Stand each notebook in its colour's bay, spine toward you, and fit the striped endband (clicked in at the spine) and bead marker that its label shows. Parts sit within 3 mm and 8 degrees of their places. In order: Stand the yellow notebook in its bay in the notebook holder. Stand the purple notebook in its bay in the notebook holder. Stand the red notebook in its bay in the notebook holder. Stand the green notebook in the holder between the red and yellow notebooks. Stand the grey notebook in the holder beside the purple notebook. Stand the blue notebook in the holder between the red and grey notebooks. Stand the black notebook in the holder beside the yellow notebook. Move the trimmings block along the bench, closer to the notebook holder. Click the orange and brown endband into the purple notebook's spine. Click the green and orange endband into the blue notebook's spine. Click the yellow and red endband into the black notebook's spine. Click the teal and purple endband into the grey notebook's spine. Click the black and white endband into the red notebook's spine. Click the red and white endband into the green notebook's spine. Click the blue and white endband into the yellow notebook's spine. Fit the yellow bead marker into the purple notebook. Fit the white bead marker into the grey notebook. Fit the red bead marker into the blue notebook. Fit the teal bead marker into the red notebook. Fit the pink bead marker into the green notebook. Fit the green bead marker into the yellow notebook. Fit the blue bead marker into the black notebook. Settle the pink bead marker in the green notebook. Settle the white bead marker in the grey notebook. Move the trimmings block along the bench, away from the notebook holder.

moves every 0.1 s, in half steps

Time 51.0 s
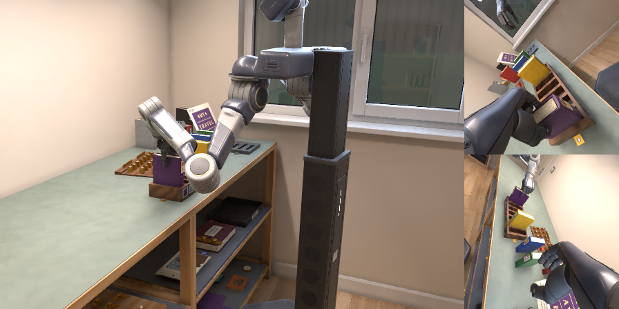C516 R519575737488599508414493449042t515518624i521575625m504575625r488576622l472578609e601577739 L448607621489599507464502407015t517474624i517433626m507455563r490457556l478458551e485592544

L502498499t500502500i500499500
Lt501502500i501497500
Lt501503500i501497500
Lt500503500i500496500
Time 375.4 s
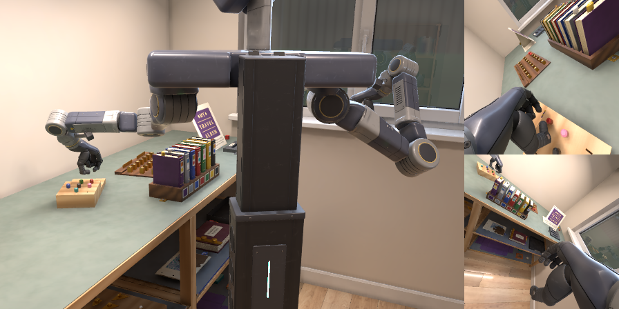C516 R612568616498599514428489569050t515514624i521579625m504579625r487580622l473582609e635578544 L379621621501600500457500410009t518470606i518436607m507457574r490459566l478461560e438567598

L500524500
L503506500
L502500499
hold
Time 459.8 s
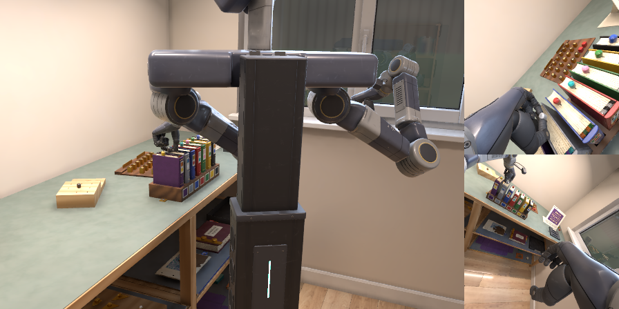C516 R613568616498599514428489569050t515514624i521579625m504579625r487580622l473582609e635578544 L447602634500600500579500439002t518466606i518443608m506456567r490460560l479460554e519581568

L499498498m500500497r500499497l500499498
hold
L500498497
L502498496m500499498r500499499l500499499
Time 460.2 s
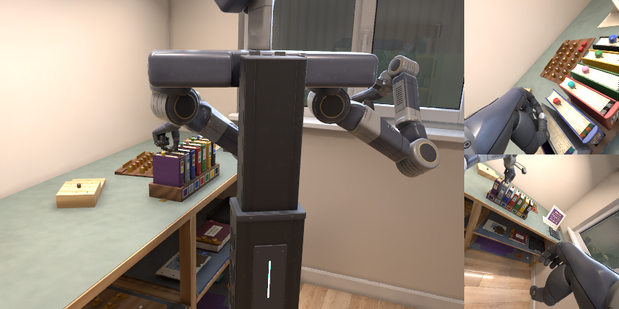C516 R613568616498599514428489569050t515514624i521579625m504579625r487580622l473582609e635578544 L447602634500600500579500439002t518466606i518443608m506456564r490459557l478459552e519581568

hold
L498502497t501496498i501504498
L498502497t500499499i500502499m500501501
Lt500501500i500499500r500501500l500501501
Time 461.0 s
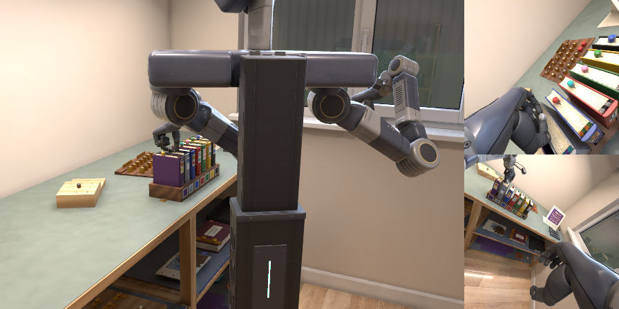C516 R613568616498599514428489569050t515514624i521579625m504579625r487580622l473582609e635578544 L448602633500600500579500439007t518470607i518439608m506457564r490459557l478459552e519582567

Li499497500m500500506r500500504l500500503
Lm500500506r500501504
Lm500500506r500500506l500500503
Lt500499500m500500505l500500503
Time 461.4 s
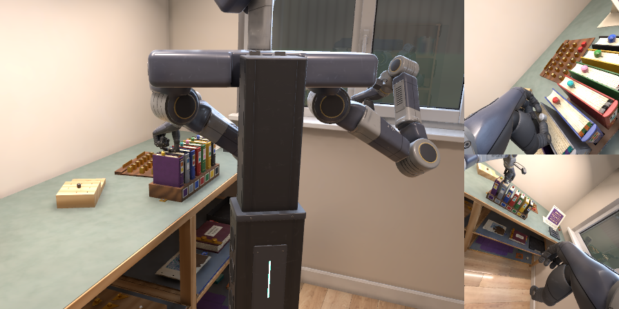C516 R613568616498599514428489569050t515514624i521579625m504579625r487580622l473582609e635578544 L448602633500600500579500439009t518471607i518436608m506457570r491460562l478460555e519582567

Lm500500502l500500502
Lm500500502r500500502l501501503
L498496497t499504500i499496500
L495476496502494499500t499512501i499488499l501501502
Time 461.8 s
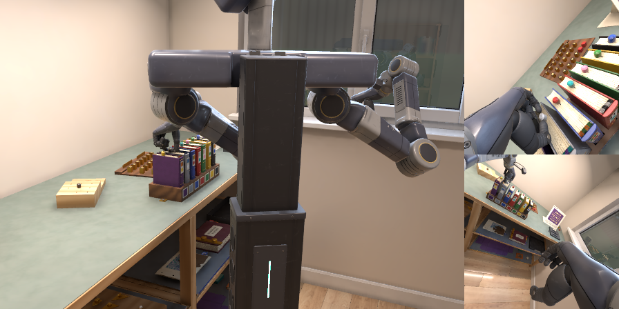C516 R613568616498599514428489569050t515514624i521579625m504579625r487580622l473582609e635578544 L448602633500600500579500439010t518471607i517435608m506457573r491460565l479460559e519582568

L486458491502488499500t497512500i498488499
L457468475500480500500t499509500i499491500
L422494458500474500500e482490536
L406512450499472498500i500499500
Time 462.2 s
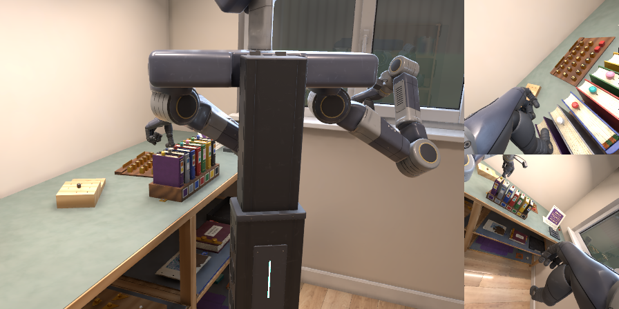C516 R613568616498599514428489569050t515514624i521579625m504579625r487580622l473582609e635578544 L439597629500600500587500451028t516483607i516423608m506457574r491460566l479461560e518578574

L404518446500472500500
L404522446500472500500
L407522447500472500500
L407522447500470500500e453504537
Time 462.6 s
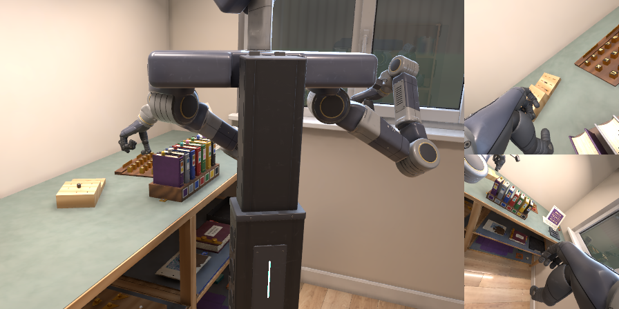C516 R613568616498599514428489569050t515514624i521579625m504579625r487580622l473582609e635578544 L418601618501600500596499471028t516483607i516423607m506457574r491460566l479461560e508580582

L405522448498470501500e450500539
L405522448500472503500
L405522448501472502500
L407522447500472500500
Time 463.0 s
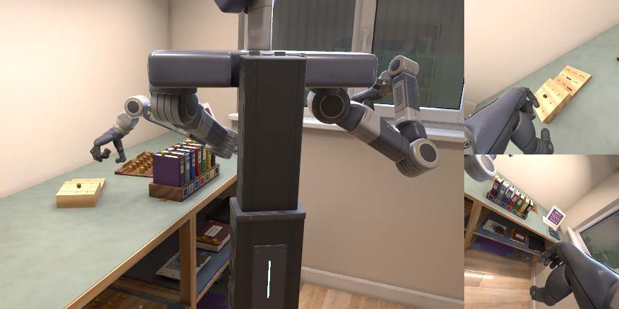C516 R613568616498599514428489569050t515514624i521579625m504579625r487580622l473582609e635578544 L397606606500600500600500492028t516483607i516423607m506457574r491460566l479461560e495580591

L407522447500472500500e426498532
L405522448501472502500e424494528
L406522450501472502500
L409522450500474500500
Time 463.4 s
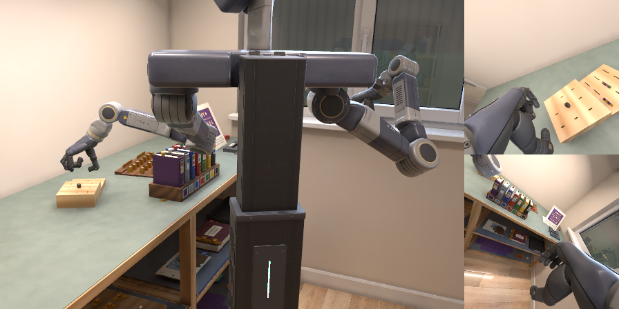C516 R613568616498599514428489569050t515514624i521579625m504579625r487580622l473582609e635578544 L377611595501600500599499514028t516483607i516423607m506457574r491460566l479461560e477579597

L416522453500476500500
L438524463500480503500
L463524477500486503500
L485514489
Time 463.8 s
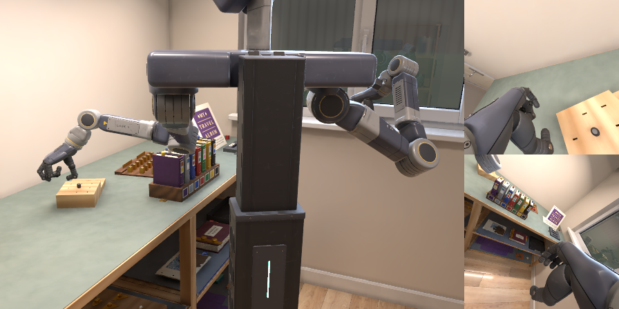C516 R612568616498599514428489569050t515514624i521579625m504579625r487580622l473582609e635578544 L363617588500600500596500528028t516483607i516423607m506457574r491460566l479461560e464580598

hold
L500500500
hold
Le502490506
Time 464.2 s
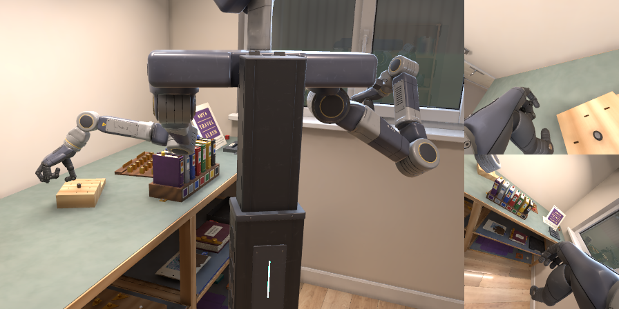C516 R613568616498599514428489569050t515514624i521579625m504579625r487580622l473582609e635578544 L362617588500600500596500529028t516483607i516423607m506457574r491460566l479461560e464580597

Le505464521
Le505442531
Le502430533
L500500497e500426530
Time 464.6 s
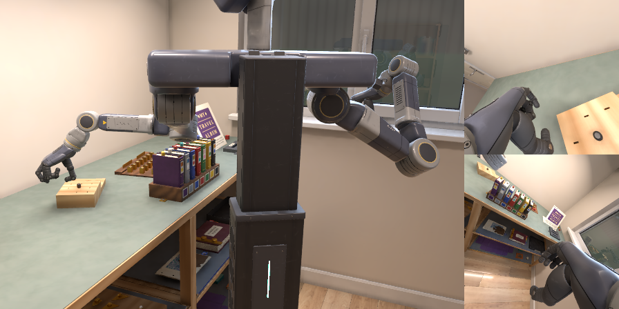C516 R613568616498599514428489569050t515514624i521579625m504579625r487580622l473582609e635578544 L362617588500600500596500529028t516483607i516423607m506457574r491460566l479461560e465569603

L500500497e496426525
Le491422521
L500500497e487422517
Le485426511
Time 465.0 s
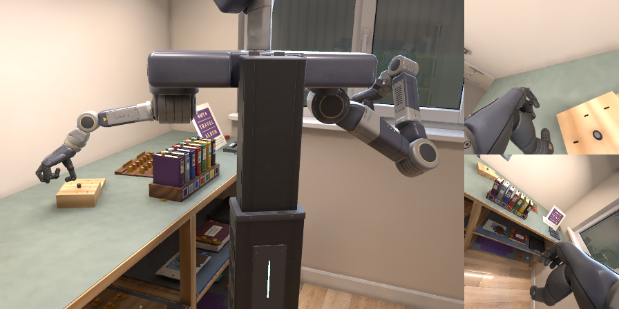C516 R613568616498599514428489569050t515514624i521579625m504579625r487580622l473582609e635578544 L362617588500600500596500529028t516483607i516423607m506457574r491460566l479461560e463552608

Le489446505
hold
hold
hold
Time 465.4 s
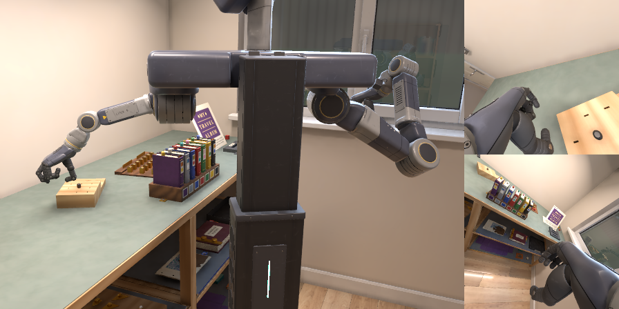C516 R613568616498599514428489569050t515514624i521579625m504579625r487580622l473582609e635578544 L362617588500600500596500529028t516483607i516423607m506457574r491460566l479461560e461545609

hold
Lt500502502i500496502m500499502
Lt501512510i500482506m499495515r499500506l500500502
Lt501528512i502467505m497466538r497486534l500499520
Lt500541504i504459499m498436537r495449548l496473543
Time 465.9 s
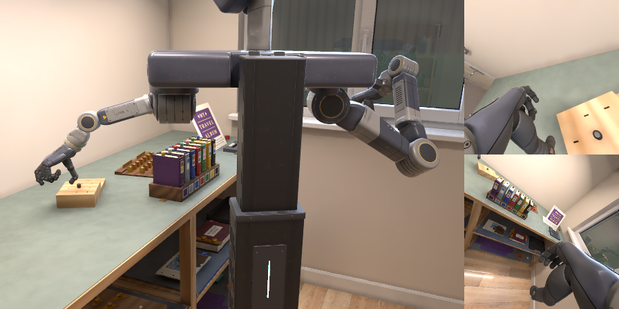C516 R613568616498599514428489569050t515514624i521579625m504579625r487580622l473582609e635578544 L362617588500600500596500529067t517502619i517398614m504442603r489456587l479462572e461545609

Lt497541491i505466494m499423518r496421534l490432535
Lm500446499r499424506l488420507
Lt499512491i502491496r502455491l493443485
Lm500489495r502482492l500478485
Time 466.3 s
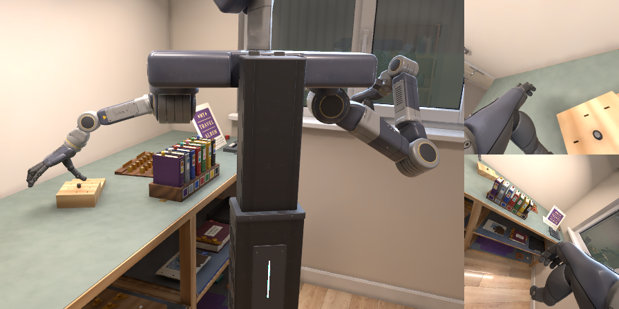C516 R613568616498599514428489569050t515514624i521579625m504579625r487580622l473582609e635578544 L362617588500600500596500529096t515536608i521371607m504375611r487373607l468382591e461545609

Lt500501497r501494496l502491490
Lt500500499r500497498 B500502493
B501505477
B501508459
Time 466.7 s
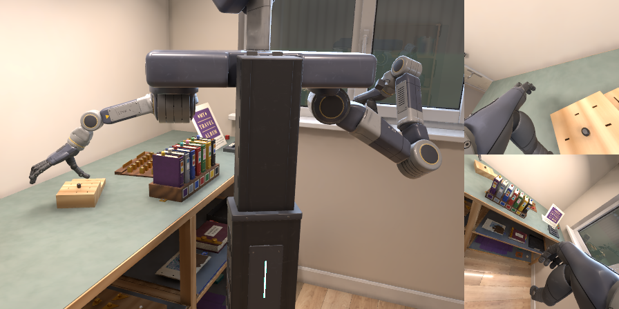C516 R616568612499599514431489572050t515514624i521579625m504579625r487580622l473582609e635578541 L364617595500600500597500525096t515536606i521370607m504370608r487369604l469376584e463545610

Ll500499499 B502510450
B502510453
B501508465
B500504483
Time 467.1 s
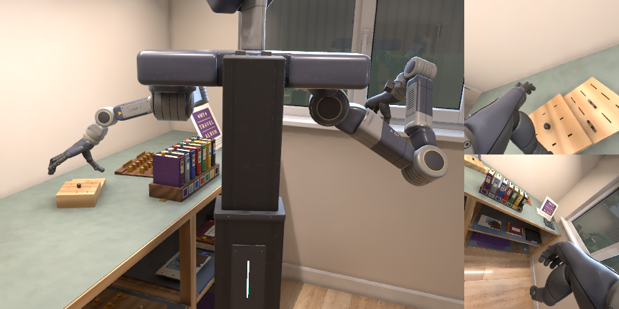C516 R622568599500599514441489580050t515514624i521579625m504579625r487580622l473582609e632578526 L371617614500600500599500512096t515536607i521370607m504370608r487369604l469375583e471545617

hold
hold
hold
hold
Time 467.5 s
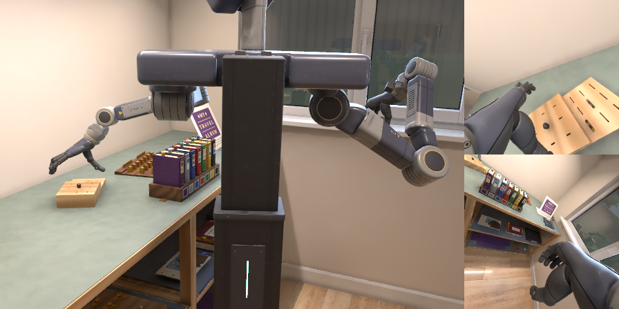C516 R622568599500599514441489580050t515514624i521579625m504579625r487580622l473582609e632578525 L371617614500600500599500512096t515536607i521370607m504370608r487369604l469375583e472545618

hold
L499522499t500497503i500503503m500503503r500504503l501503504
L501544499t500497502i500502501m500501501r500504504
L501548499t500491506i500506503m500503501
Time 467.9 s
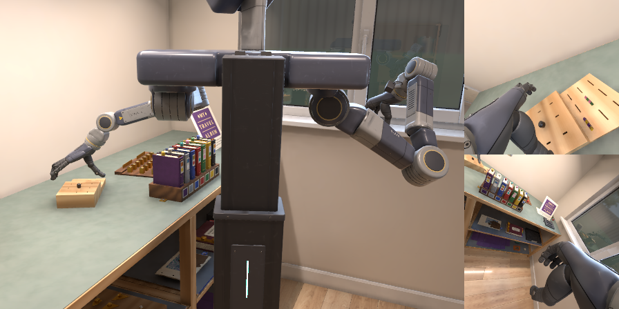C516 R622568599500599514441489580050t515514624i521579625m504579625r487580622l473582609e632578525 L371623614500600500599500512096t515534609i521372609m504371610r487372607l470377586e471548617

L500542500t500499501i500501501m500501500e494524497
L499538499t500493505i500505504m500503502e493516499
L499534499t500486508i499509505m500505503
L499518499t500501500i499500500m500499500
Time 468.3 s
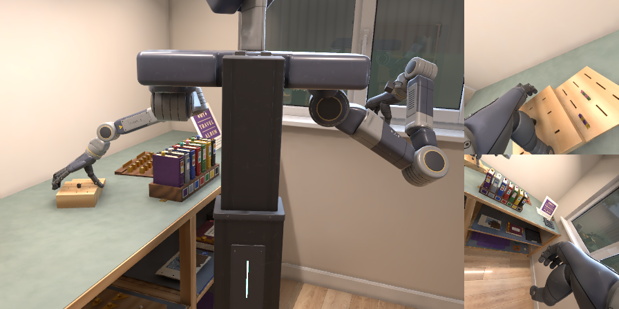C516 R622568599500599514441489580050t515514624i521579625m504579625r487580622l473582609e632578525 L371631614500600500599500512096t515526614i521380613m504375612r487373608l470378587e470553617

L500506497t500507496i500496498m500499500
Lt500508495m500498500
Lt500501500i501502502m500503503r500505504l501504504
Lt500491506i500511509m500512509r500513509l502511510
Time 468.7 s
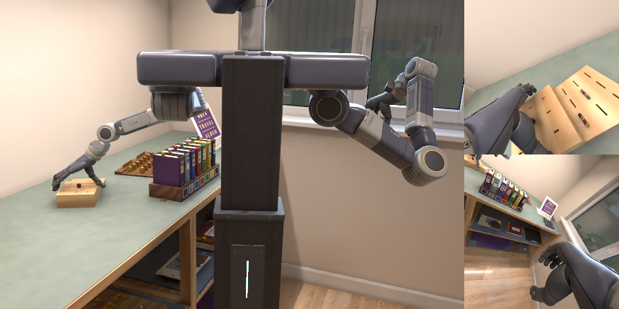C516 R622568599500599514441489580050t515514624i521579625m504579625r487580622l473582609e632578525 L371631614500600500599500512096t515532611i521376612m504375613r487375610l471380589e470553617

Lt500488508i500512509m500512509r500513509l501511510
Lt500490506i500512508m500512508r500511507l501509508
Lt500497503i500500499m500497498r500501501l500501501
Lt500499500i500501499m500496496
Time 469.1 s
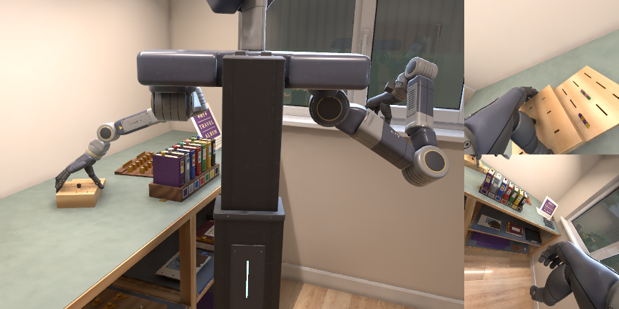C516 R622568599500599514441489580050t515514624i521579625m504579625r487580622l473582609e632578525 L371631614500600500599500512096t515526616i521383618m504383619r488385617l472389598e470553617

Lt500496501i500505502m500500499r500502501l500501500
Lt500493502i500506503r500503501l500502501
Lt500492503i500506503m500504502
Lt500492503i500509504m500504502r500503501l499500500
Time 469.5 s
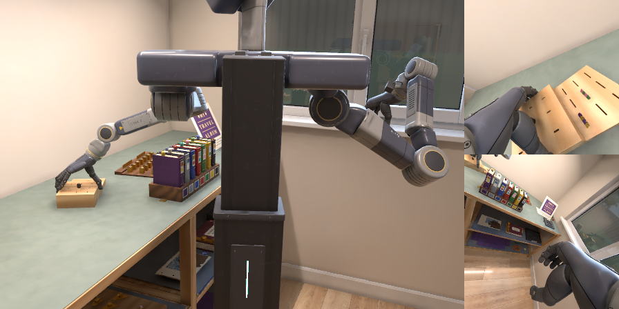C516 R622568599500599514441489580050t515514624i521579625m504579625r487580622l473582609e632578525 L371631614500600500599500512096t515521617i521384618m504384619r488385617l473394601e470553617

Li500510504m500504502r500504501l499499499
L496500499t499493503i500511505
L487500504501504499500t499492503i499512504m500504501
L475500509501508499500t500491503i499512504
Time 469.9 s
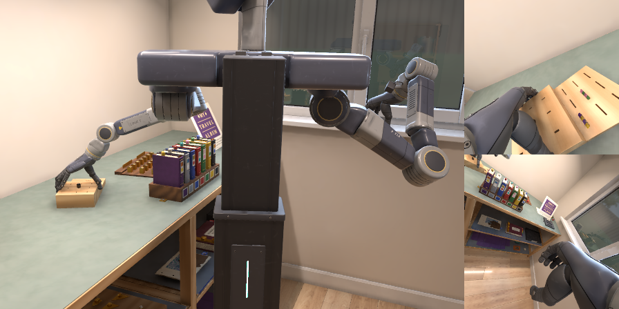C516 R622568599500599514441489580050t515514624i521579625m504579625r487580622l473582609e632578525 L370631615500600500599500510096t515522617i520386619m504386620r487387617l473396602e469553617

L466500512500510500500t500489504i500511504
L465500513500512500500t500488504i501511504
L465500513500512500500t499487504i501512505m500504501
L463500515500512500500
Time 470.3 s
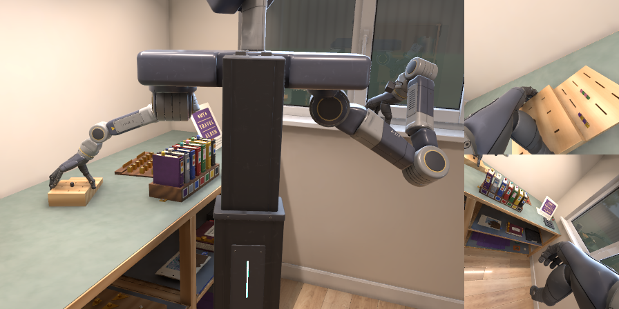C516 R622568599500599514441489580050t515514624i521579625m504579625r487580622l473582609e632578525 L363631617500600500600500502096t515522618i520385619m504386620r487386617l473396602e463553617

L463500515500512500500t499485504i500514505r501504501e462494499
L465500513500514500500
L466500515500514500500t499484504i500516505m501506501r501504502
L466500515500512500500t498483505
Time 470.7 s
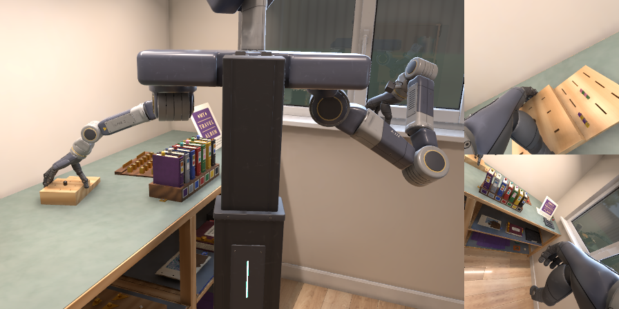C516 R622568599500599514441489580050t515514624i521579625m504579625r487580622l473582609e632578525 L357631620500600500600500492096t515521618i520385619m504386620r487386618l473396602e456552617

L465500516500510500500t498482505i501517506r501505502
L465500513500510500500m500507502r500507502
L465500513501512499500t498480506i501517506
L465500513500512500500
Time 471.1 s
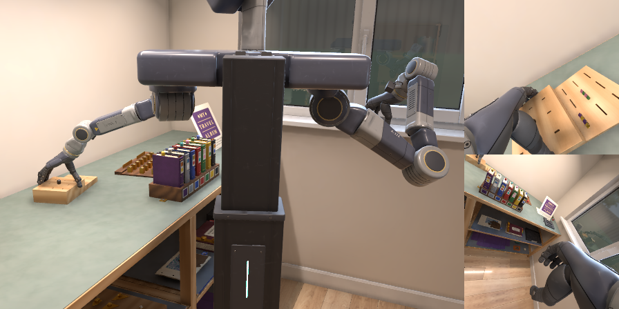C516 R622568599500599514441489580050t515514624i521579625m504579625r487580622l473582609e632578525 L350631623500600500599500484096t515522618i521386619m504387621r487387618l473396602e449553616

L466500515500512500500t498477506i500518506
L466500515500510500500e464498491
L466500515500510500500
L466500515501512499500
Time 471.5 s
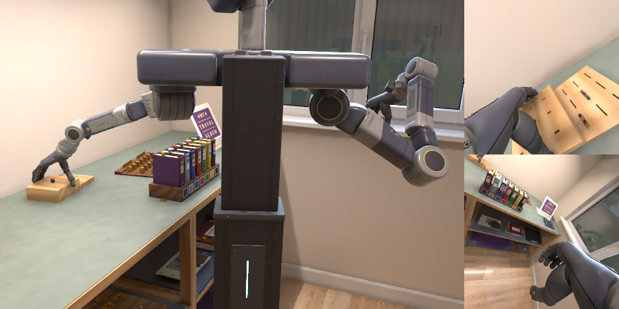C516 R622568599500599514441489580050t515514624i521579625m504579625r487580622l473582609e632578525 L344631627500600500597500476096t514522618i521386620m504387621r487388618l473396602e442553614

L465500513501512499500
L465500513500510500500
L466500515500510500500
L466500515500510500500
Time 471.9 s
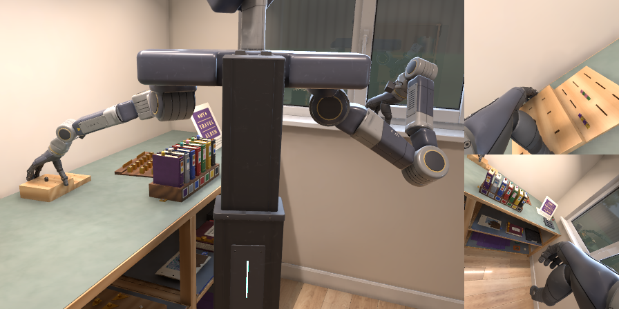C516 R622568599500599514441489580050t515514624i521579625m504579625r487580622l473582609e632578525 L337631630500600500595500469096t514522618i521386620m504387621r487388618l473396602e435554611

L466498515500510500500
L466498515500510500500
L468498513500510500500
L472498512500510500500t500478506i500518505m500507501r501506502
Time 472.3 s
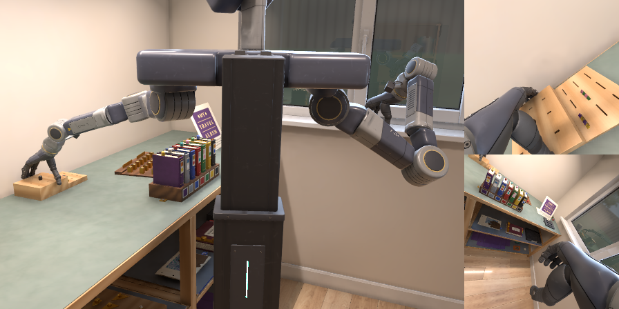C516 R622568599500599514441489580050t515514624i521579625m504579625r487580622l473582609e632578525 L331631633500600500592500462096t514522618i521386620m504387621r487387618l473396602e427555607

L483498506
L493498502
hold
Lr500507503
hold
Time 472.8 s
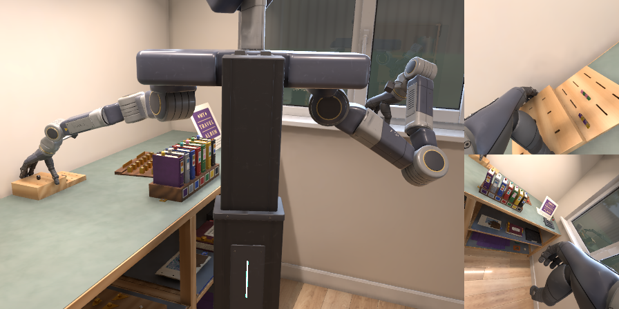C516 R622568599500599514441489580050t515514624i521579625m504579625r487580622l473582609e632578525 L329631634500600500592500460096t515522618i521387619m504387621r488388618l472395602e425556605

hold
Lt498479505r500509503
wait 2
B502499500
L500498497 B508497500
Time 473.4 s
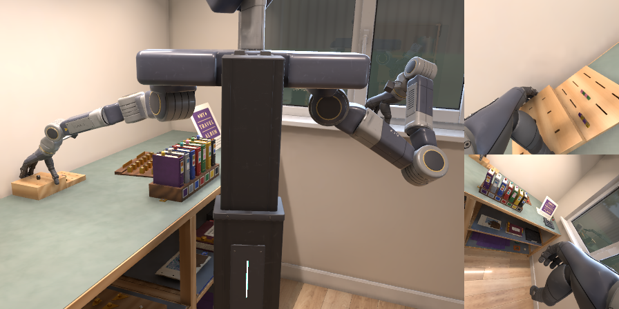C516 R622568600501599514441489580050t515514624i521579625m504579625r487580622l473582609e632578525 L329631634500600500592500460096t515522618i521386619m504387621r487387619l472395602e425556605

B517493500
B527490500
Lt498481505i501519506m501508502r501511503 B535487500
B542484500
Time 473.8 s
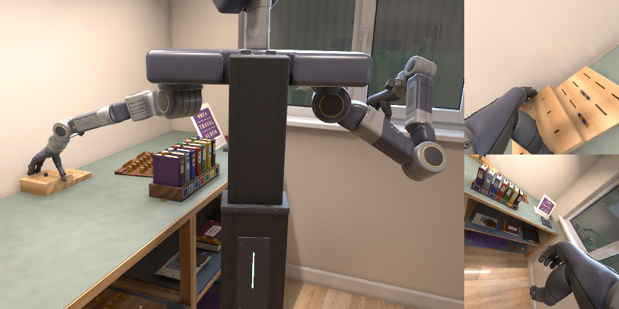C516 R627568612501599514441489580050t515514624i521579625m504579625r487580622l473582609e637578536 L334631645500600500592501461096t514522618i520386619m504387621r487387619l472395602e429556616

B548481500
B553480500
B556479500
B557478500
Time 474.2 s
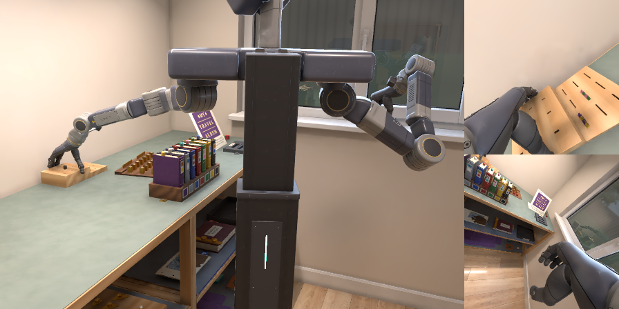C516 R637568636501599514441489580050t515514624i521579625m504579625r487580622l473582609e646578558 L344631669499600500592501461096t514522618i520386619m504387621r487388619l472395602e438556638

B557478501
B556478501
B554479500
B551481500
